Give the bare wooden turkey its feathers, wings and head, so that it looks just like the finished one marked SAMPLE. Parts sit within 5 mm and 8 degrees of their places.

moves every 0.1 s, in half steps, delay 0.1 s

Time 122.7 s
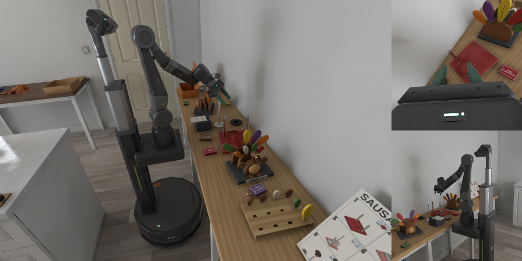C532 R544621507563573473438526426049e436526503

R545498374492518504500
R545500374492518504500
R545502374492518504500
R545504372490518503500
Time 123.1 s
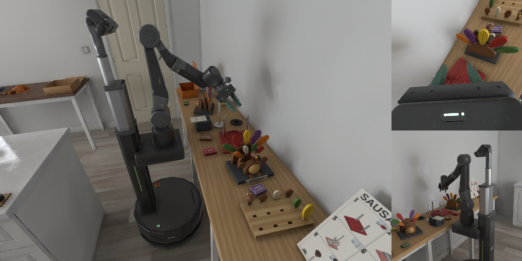C532 R554621480557573462429521433049e446526505

R545508372491518501500
R547512374493518502500
R544514376492518504500
R544518376492518504500
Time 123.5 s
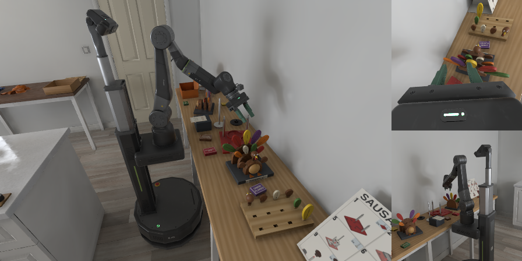C532 R563624452549573452420516442049e463528501

R544522376492518504500
R543524377492518504500
R543528377492518504500
R543530379490518503500
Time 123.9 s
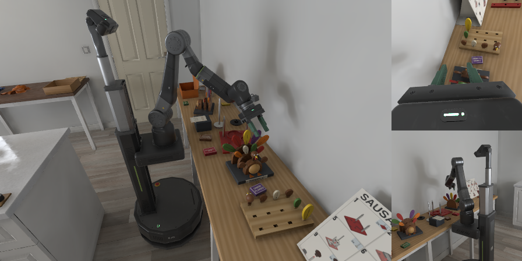C532 R573629426540572443412510453049e482535491

R543532379490518503500
R543534379493518502500
R542538381493518502500
R540540382492518504500
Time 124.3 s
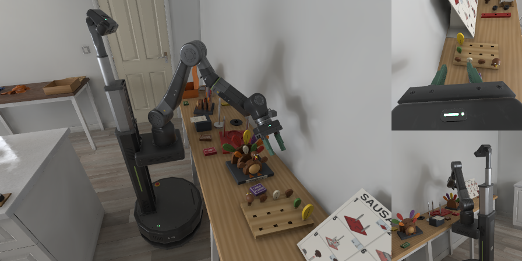C532 R581636403531570435407507463049e495544481

R541546385492516504500
R539550389492516504500
R534554398492516504500
R531558411493516502500
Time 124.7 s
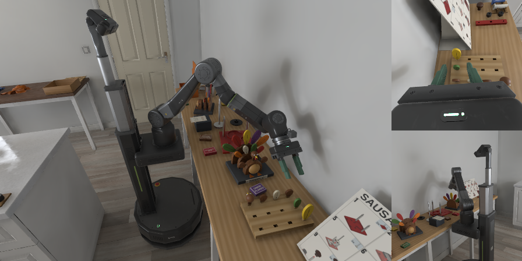C532 R590648375518567428403501476049e514566464

R522552431493512502500
R517540453494506500500
R509520474496504499500
R501508490
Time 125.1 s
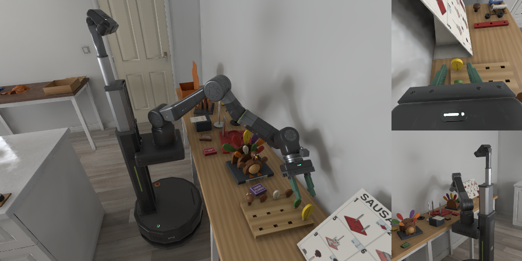C532 R595657364513565425401500483049e521580457

hold
hold
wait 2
R497496503
hold
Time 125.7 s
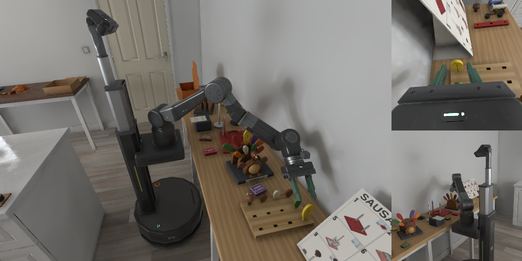C532 R595657364513565425401500483049e521580457

hold
R497496501
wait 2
R498514493
R501530485
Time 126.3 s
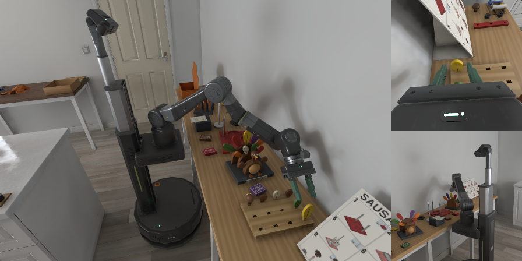C532 R594657364513565425401500483049e521581457

R502538477
R504534478
R502530482
R501520485
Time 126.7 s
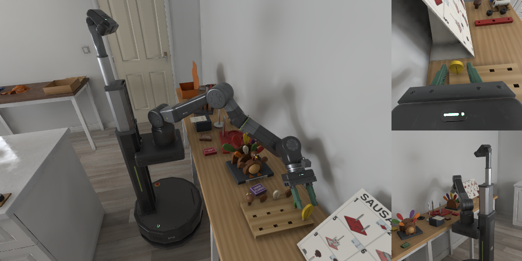C532 R595666359513565425401500483049e523588453

R498510493
hold
hold
R497498501500500500460
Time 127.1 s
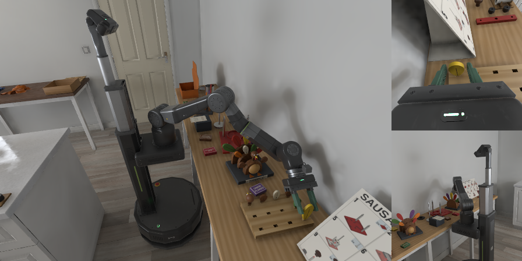C532 R596668357513565425401500483049e524590452

R497498501500500500460
R497498501500500500460
R497498501500500500461
R497494501
R497474501
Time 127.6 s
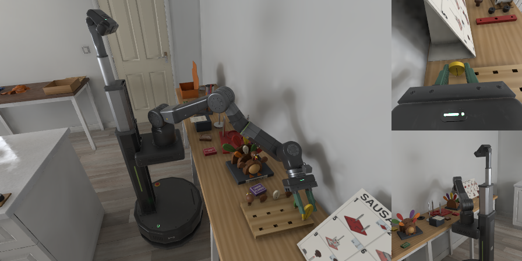C532 R596668357513565425401500483037e524590452

R499448504
R497426516500496500500
R492416529500492500500
R488412551498490499500
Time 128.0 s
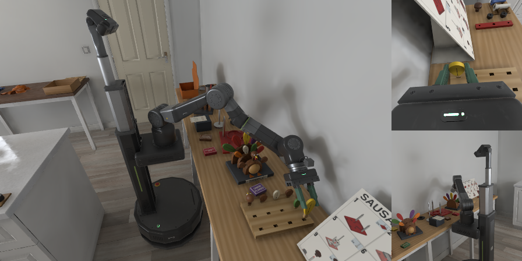C532 R595656359515565426402500481037e520580456

R485416573498486499500
R482422593500484500500
R477430602500486500500
R476436610500486500500
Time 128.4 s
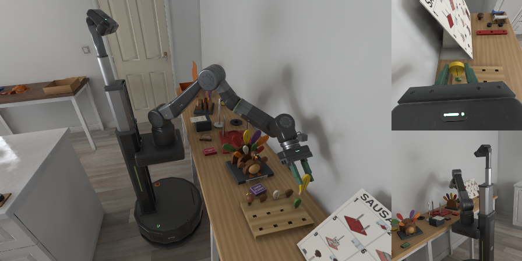C532 R592639376523564427404500470037e510560468

R476442615500484500500
R476444617500484500500
R476444617500484500500
R475446618502484501500
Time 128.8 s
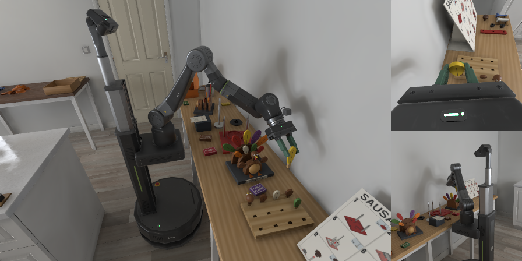C532 R587626401531564430409500459037e496544482

R475450618502484501500
R474454620500484500500
R472456622500486500500
R471460623500486500500
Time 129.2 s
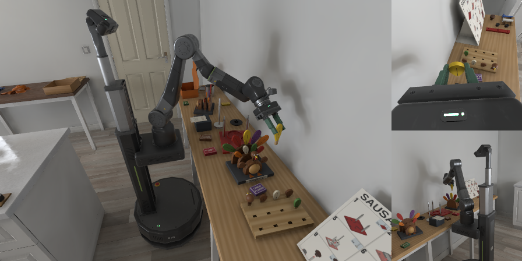C532 R582616427540564434414500449037e482535495

R471466623500484500500
R472470626500484500500
R472474626500484500500
R472480628502484501500
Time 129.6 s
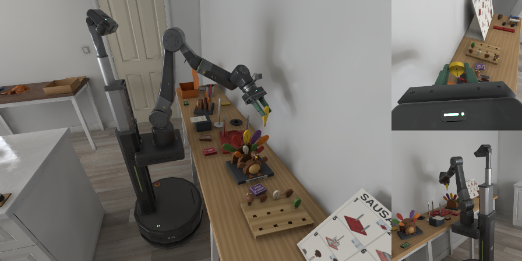C532 R576608454547563439421500439037e467529504

R470486627502484501500
R470492627500484500500
R470496627500484500500
R470500627502484501500
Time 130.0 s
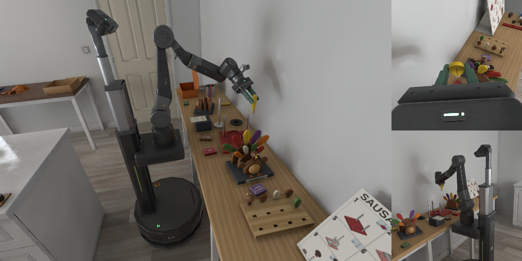C532 R570606478554563444428500431037e458527508

R467504628502484501500
R467506628501484503500
R467508628501484503500
R468512627502484501500
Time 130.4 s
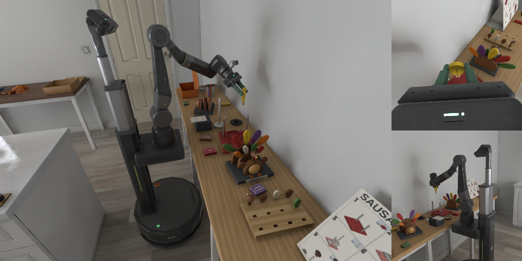C532 R562606510560563452438500422037e451527511

R468514627500484500500
R465516628500484500500
R465516628502484501500
R466518626502484501500
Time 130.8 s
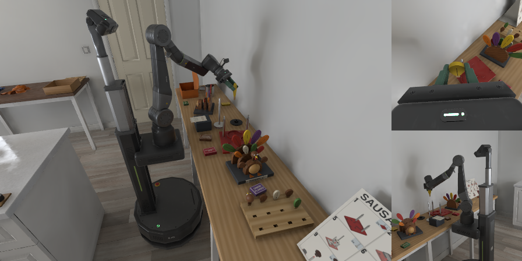C532 R555609537566563459447500415037e452527517

R464522625501486503500
R463524627501484503500
R462526626502484501500
R462526625502484501500
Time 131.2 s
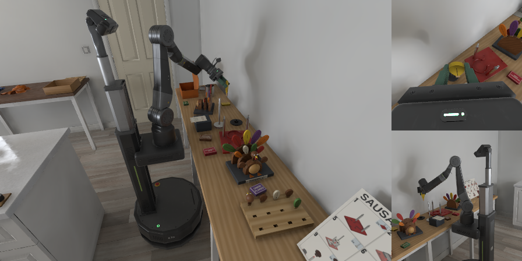C532 R547614565570564467458499409037e455529528

R462528625502484501500
R462530625501484503500
R460530624499484502500
R458530623500484500500
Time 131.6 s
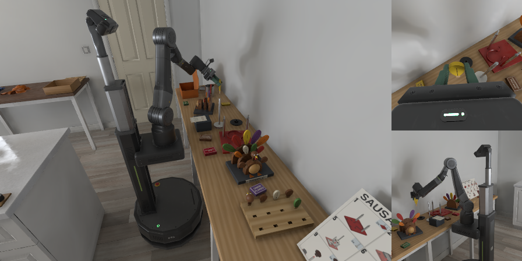C532 R538620592572564475468499405037e456534543

R460534619502484501500
R460538607502486501500
R460540590502488501500
R467538563502490501500
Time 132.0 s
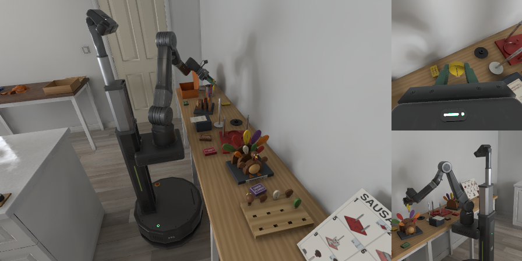C532 R529628616575564483479499402037e455541558

R475532536
R486518514
hold
hold
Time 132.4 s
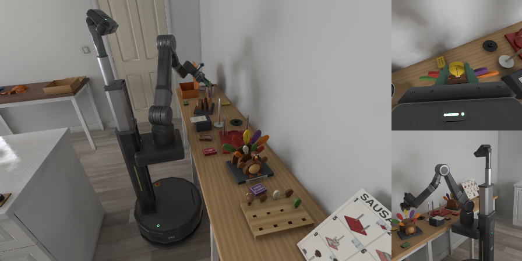C532 R525634624575565486482500402037e454543562

hold
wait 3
R501500496
hold
hold
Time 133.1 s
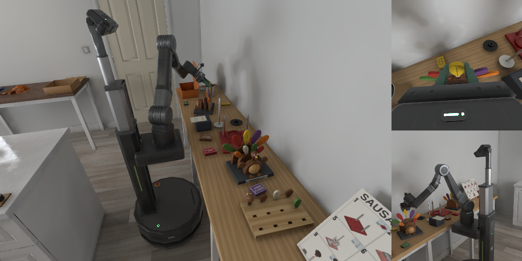C532 R525634623575565486482500402037e454543562

hold
R499500497
R499504496497500501500
R499508496
R501510498
R501512498
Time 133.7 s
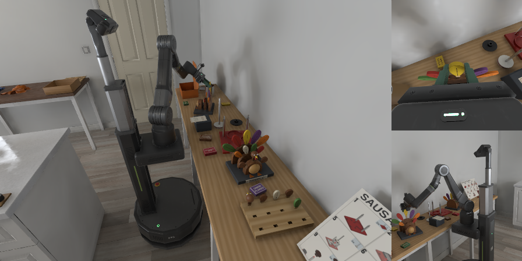C532 R525635623574565485482499402037e455544563

R499512497
R499510497
R499510497
R499510497
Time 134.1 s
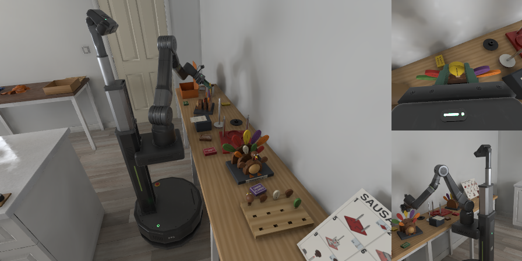C532 R525637623575565486482499402037e455545564

R499510497
R501510498
R501510498
R499510497
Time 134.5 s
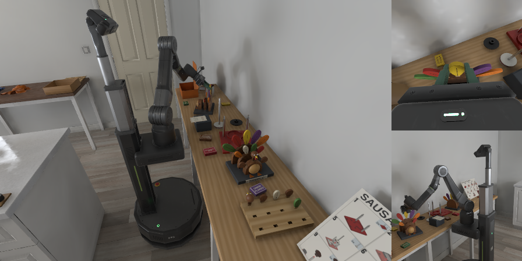C532 R525640623575565485482499402037e455546566

R499506497
hold
hold
R501498498500500500500
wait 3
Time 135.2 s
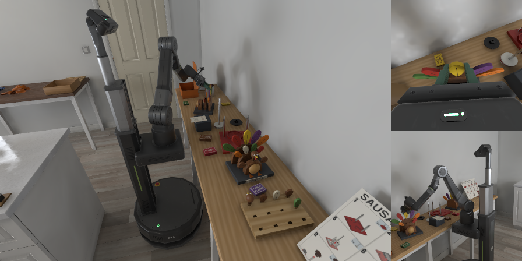C532 R525641623575565485482499402037e455546566

R499500497500500500512
hold
hold
hold
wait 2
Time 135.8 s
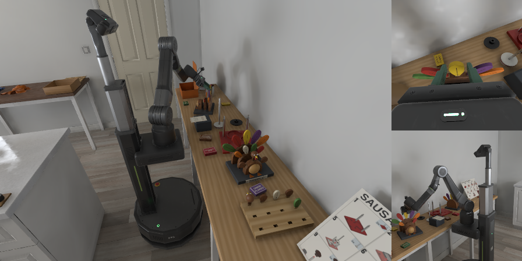C532 R525641623575565485482499402049e455546566

R496494499
R480482502
R461466501
R457456491502502501500
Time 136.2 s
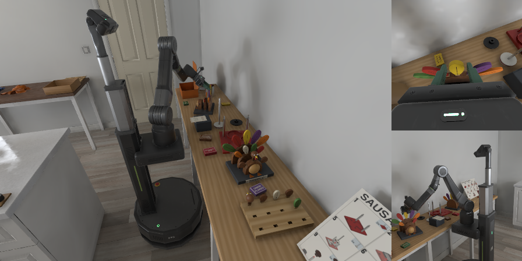C532 R522639624575565485482499402049e453544564

R463452472503506503500
R480452444503510503500
R497456418503514503500
R516460395505516504500
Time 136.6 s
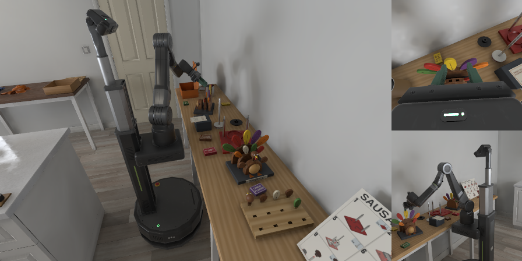C532 R516629615573566483477501403049e449537552

R527464382504516506500
R531468375504518506500
R533470376505518504500
R533472376505518504500
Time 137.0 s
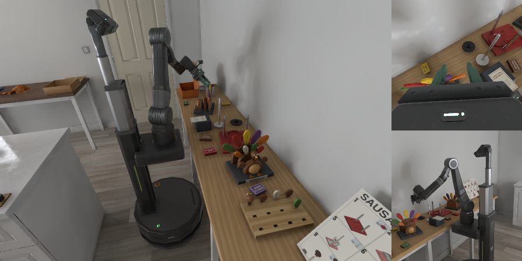C532 R521621590568570477465503407049e449530532

R534474374504518506500
R534478374502518505500
R534480374503518503500
R534484374505518504500
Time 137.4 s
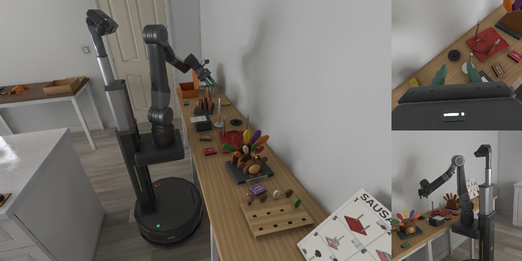C532 R529616563561573471453505412049e446526515

R535488372505518504500
R535490372502518505500
R534494374502516505500
R534498374505516504500
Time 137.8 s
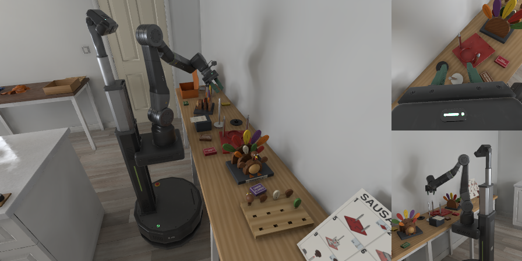C532 R535614538555576467443506418049e442526507

R534500374505518504500
R534504374503518503500
R534506374503518503500
R534510374503518503500
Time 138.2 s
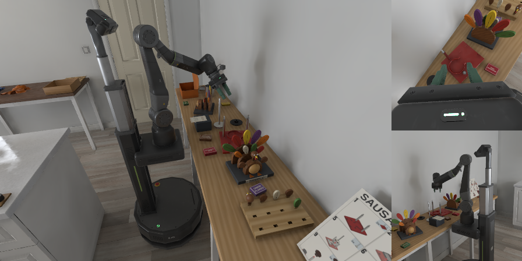C532 R543615507547580463431507428049e439526505

R534514374503518503500
R536518375502518505500
R536520375502518505500
R534524374503518503500
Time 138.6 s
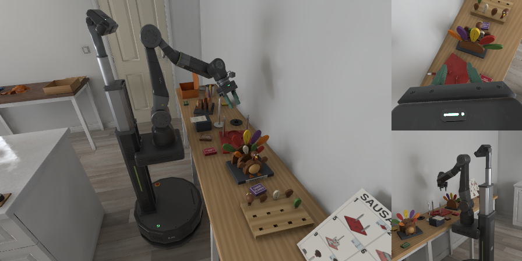C532 R550618480539583460422507438049e449526506

R533528376503516503500
R533532378502516505500
R533534378504518506500
R533536378505518504500
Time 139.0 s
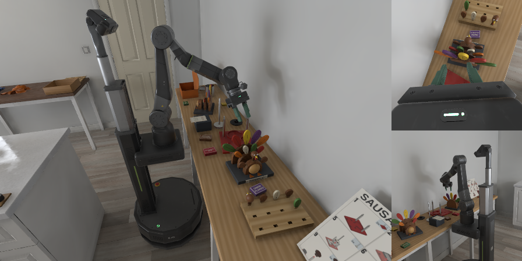C532 R557625453531586459415506448049e466529501

R533540378503518503500
R534544380502518505500
R533546382502518505500
R531546384503516503500
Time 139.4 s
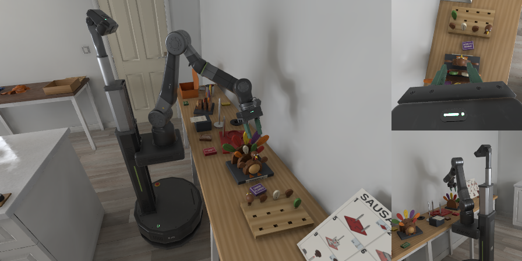C532 R564634427522589459408504461049e485537489

R531548384503516503500
R530554385502518505500
R530562392502518505500
R526568408503516503500
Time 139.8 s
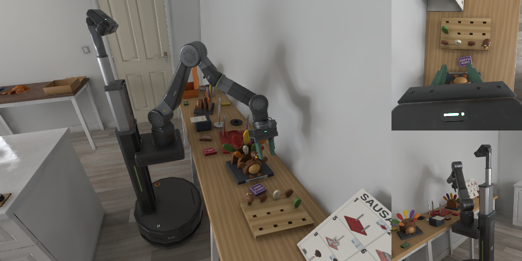C532 R571645402513591460404502473049e501550473

R520568424503514503500
R514558448501510503500
R509544469502506501500
R505522487
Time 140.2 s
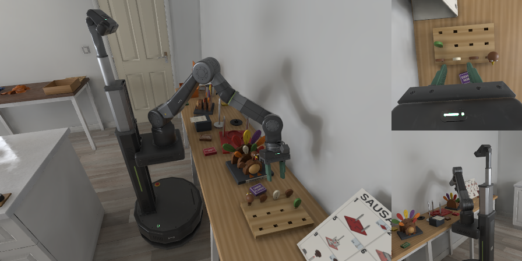C532 R575659387507592461402500482049e510563463

hold
R497498501498500499500
hold
hold
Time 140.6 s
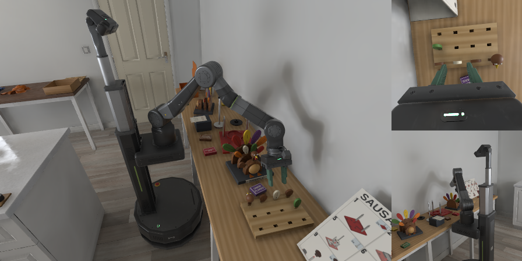C532 R576661386507592461401500483049e511564463

hold
hold
R497498503
R496498505
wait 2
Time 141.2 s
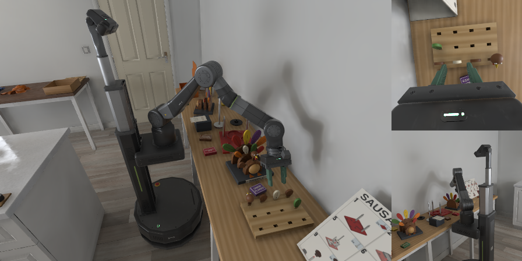C532 R576661386507592461402500483049e511563463

hold
R498514495500500500490
R498534489
R498544487
R500544487
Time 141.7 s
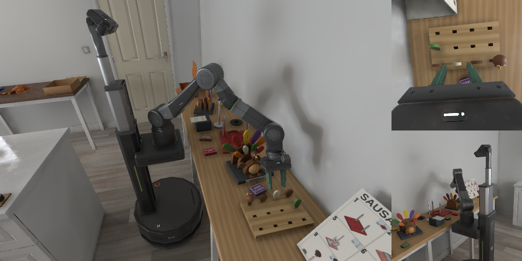C532 R576666384507592461401500483049e512566462

R501536492
R500528494
R499514497
hold
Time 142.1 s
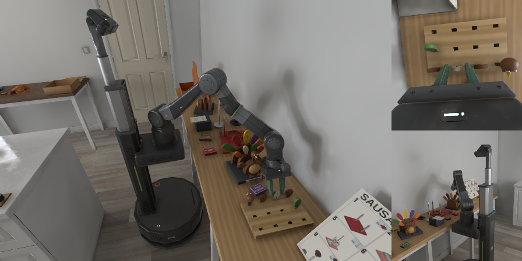C532 R576674382507592461402500483039e515571458

hold
R497498501500500500461
R497498501
hold
hold
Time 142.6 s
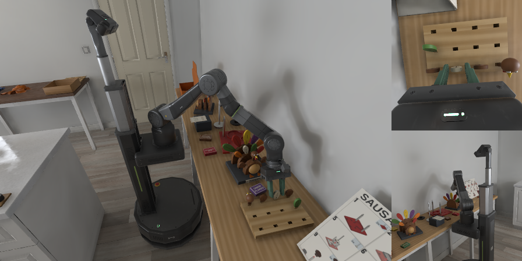C532 R576674382507592461402500483027e515571458

hold
hold
R499494502
R499474502
R497448503
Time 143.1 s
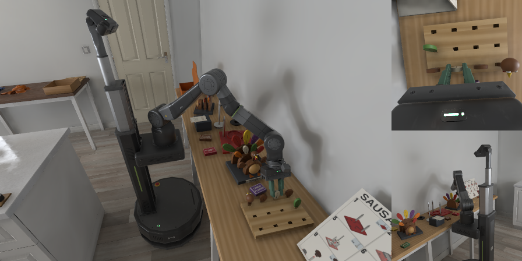C532 R576672382507592461401500483027e514570459

R496418505498496499500
R495398509497490501500
R491388520497488503500
R486392529499488504500
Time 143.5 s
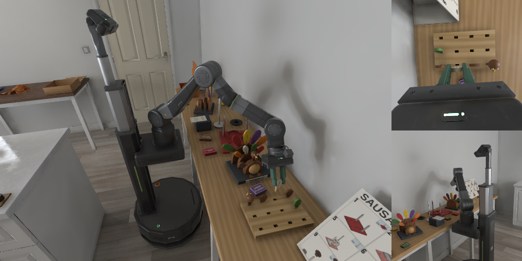C532 R575651384509591460403499477027e507560464

R483404536499488502500
R479418541499488502500
R475432553497490501500
R471440564497490501500
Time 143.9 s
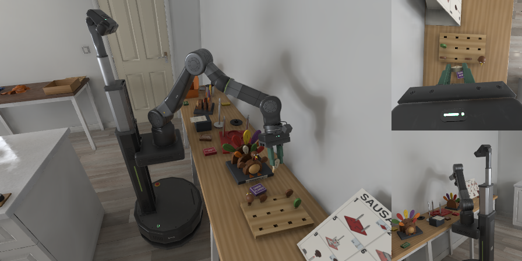C532 R572635392511591460405498469027e500551470

R466448577499488504500
R459458585499488504500
R454464598499486502500
R450466610499486502500
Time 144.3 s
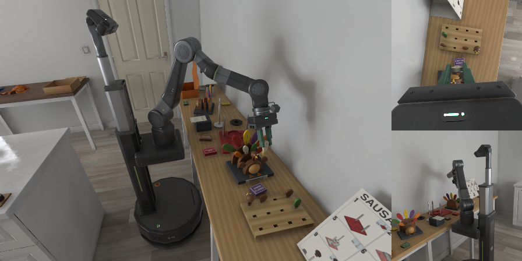C532 R563624412513590459409495459027e484537485

R448468615497486503500
R448470615497484503500
R448472615499484504500
R450472616499486504500
